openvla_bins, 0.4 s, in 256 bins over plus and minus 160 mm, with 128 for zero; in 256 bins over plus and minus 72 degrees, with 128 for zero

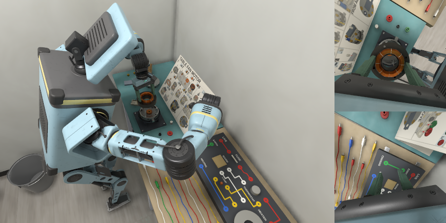R 172 104 959, -3 67 74, 48 -64 60, 42. L -116 -86 1086, 10 78 62, -80 43 -41, 80. Base. Camera 1794, 3 -66 -75

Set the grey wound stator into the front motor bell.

128 128 128 128 128 128 97 136 142 130 128 128 128 162 128 128 128
